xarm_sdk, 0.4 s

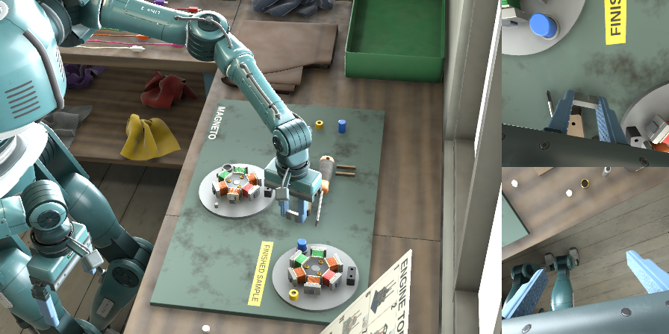R 360 -329 207, 0 0 -100, 0 -100 0, 110. L 591 132 37, 0 0 -100, -99 12 0, 31. Base. Camera 1041 -1035 1301, -31 67 -67, 92 38 -5
right.set_servo_cartesian([360.3, -329.1, 206.5, 180.0, 0.0, 0.0])
right.set_gripper_position(850)
left.set_servo_cartesian([591.1, 131.9, 36.6, 180.0, -0.3, -97.0])
left.set_gripper_position(242)
base.move(0.0, 0.0, 0.0)

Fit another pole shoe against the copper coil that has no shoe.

right.set_servo_cartesian([360.2, -329.1, 206.7, 180.0, 0.0, 0.0])
left.set_servo_cartesian([532.1, 130.3, 71.4, 180.2, -0.3, -88.5])
left.set_gripper_position(1)
base.move(-0.1, 0.2, 0.0)
